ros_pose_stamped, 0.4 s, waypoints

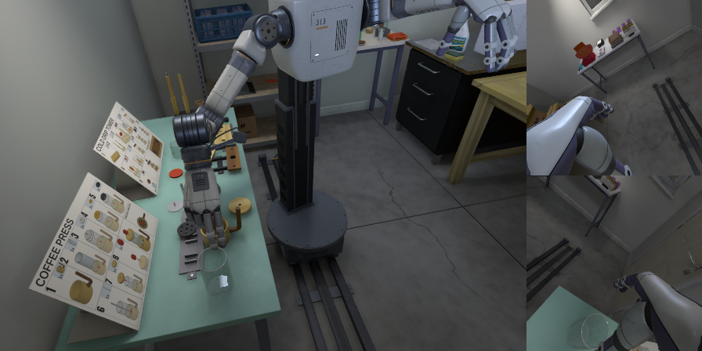R 520 -576 258, 0 0 -100, 96 -26 0, 96, tips 15 -12 123, 24 105 124, 6 106 125, -10 41 69, -21 39 63. L 610 -13 544, 0 0 -100, -100 0 0, 96, tips 15 12 123, 21 -106 124, 4 -106 125, -13 -107 122, -28 -104 102. Base. Camera 1015 -647 776, -72 29 -63, 43 90 -8
right_pose: {position: {x: 0.5202, y: -0.5757, z: 0.2576}, orientation: {x: -0.795, y: -0.607, z: 0.001, w: 0.000}}
right_gripper: {position: 0.0960}
right_thumb: {thumb_x: 0.0151, thumb_y: -0.0123, thumb_z: 0.1230}
right_index: {index_x: 0.0240, index_y: 0.1054, index_z: 0.1243}
right_middle: {middle_x: 0.0059, middle_y: 0.1064, middle_z: 0.1253}
right_ring: {ring_x: -0.0096, ring_y: 0.0406, ring_z: 0.0692}
right_little: {little_x: -0.0214, little_y: 0.0385, little_z: 0.0634}
left_pose: {position: {x: 0.6101, y: -0.0125, z: 0.5442}, orientation: {x: 0.707, y: -0.707, z: 0.000, w: 0.000}}
left_gripper: {position: 0.0960}
left_thumb: {thumb_x: 0.0151, thumb_y: 0.0120, thumb_z: 0.1231}
left_index: {index_x: 0.0211, index_y: -0.1057, index_z: 0.1242}
left_middle: {middle_x: 0.0040, middle_y: -0.1062, middle_z: 0.1253}
left_ring: {ring_x: -0.0125, ring_y: -0.1069, ring_z: 0.1215}
left_little: {little_x: -0.0281, little_y: -0.1044, little_z: 0.1022}
base: {forward: 0.0000, left: 0.0000, turn_left: 0.000}

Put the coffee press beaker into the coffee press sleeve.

right_pose: {position: {x: 0.5167, y: -0.5882, z: 0.2225}, orientation: {x: -0.795, y: -0.607, z: 0.001, w: 0.000}}
right_gripper: {position: 0.0934}
right_thumb: {thumb_x: 0.0151, thumb_y: -0.0073, thumb_z: 0.1240}
right_index: {index_x: 0.0240, index_y: 0.1004, index_z: 0.1253}
right_middle: {middle_x: 0.0059, middle_y: 0.1014, middle_z: 0.1253}
right_ring: {ring_x: -0.0100, ring_y: 0.0402, ring_z: 0.0661}
right_little: {little_x: -0.0214, little_y: 0.0385, little_z: 0.0594}
left_pose: {position: {x: 0.6101, y: -0.0126, z: 0.5442}, orientation: {x: 0.707, y: -0.707, z: 0.000, w: 0.000}}
base: {forward: -0.0002, left: 0.0000, turn_left: 0.000}
